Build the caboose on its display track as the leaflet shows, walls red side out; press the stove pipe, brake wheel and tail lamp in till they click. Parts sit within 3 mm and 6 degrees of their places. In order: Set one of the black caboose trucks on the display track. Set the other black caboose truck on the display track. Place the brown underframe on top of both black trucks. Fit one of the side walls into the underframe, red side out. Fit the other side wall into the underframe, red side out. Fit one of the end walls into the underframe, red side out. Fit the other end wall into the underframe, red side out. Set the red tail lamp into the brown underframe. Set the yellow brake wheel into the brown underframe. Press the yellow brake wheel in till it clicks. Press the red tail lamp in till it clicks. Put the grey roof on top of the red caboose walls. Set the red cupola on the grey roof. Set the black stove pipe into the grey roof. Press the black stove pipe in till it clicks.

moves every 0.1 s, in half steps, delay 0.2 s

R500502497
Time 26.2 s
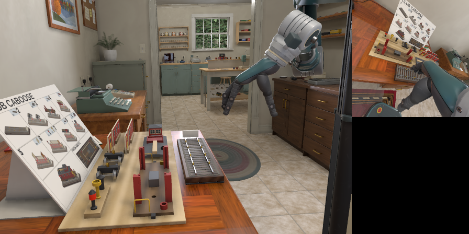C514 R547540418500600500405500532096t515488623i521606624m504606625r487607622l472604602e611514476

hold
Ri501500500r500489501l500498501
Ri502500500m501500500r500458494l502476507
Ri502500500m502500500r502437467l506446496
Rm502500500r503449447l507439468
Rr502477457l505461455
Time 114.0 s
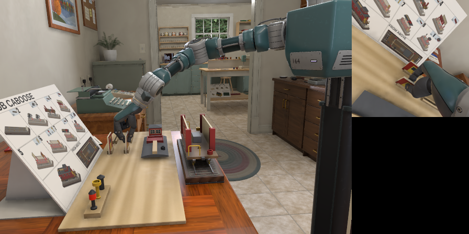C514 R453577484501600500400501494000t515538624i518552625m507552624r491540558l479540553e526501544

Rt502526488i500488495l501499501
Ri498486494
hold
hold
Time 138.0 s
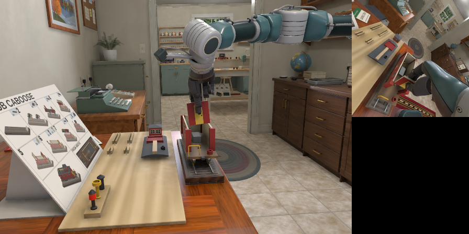C514 R517542440510599503497498600000t514540625i524553626m506554625r490541559l480538554e585487455

hold
hold
hold
hold
R503504497
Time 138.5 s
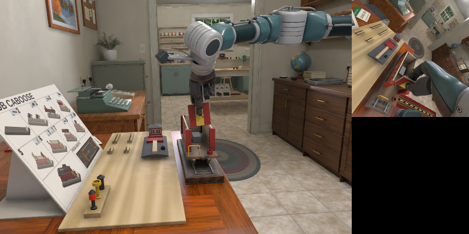C514 R518543441510600502497498600000t514540625i524553626m506554625r490541559l480538554e585487457

R503506497502502501500
R503508497
R504508498
R503508500
R502506501
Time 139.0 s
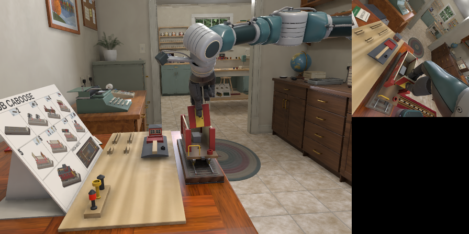C514 R517544440509600503498497600000t514540625i524553626m506554625r490541559l480538554e585488456

R501504498
R504504498500500503500
R507506498499500507500
R507506501499500510500
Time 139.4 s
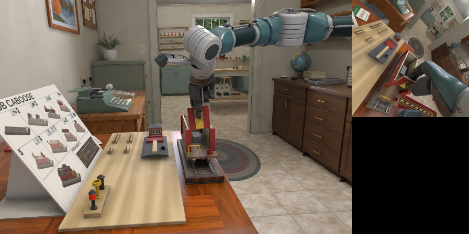C514 R517545440509600503498497600000t514540625i524553626m506554625r490541559l480538554e585488455

R508506499498500512500
R510504498498500512500
R508502499
hold
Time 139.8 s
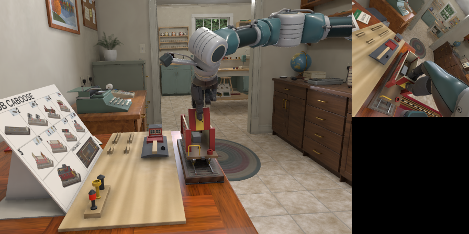C514 R518546441504600503498497600000t514540625i524553626m506554625r490541559l480538554e585488460

hold
hold
hold
R504514498502498501500
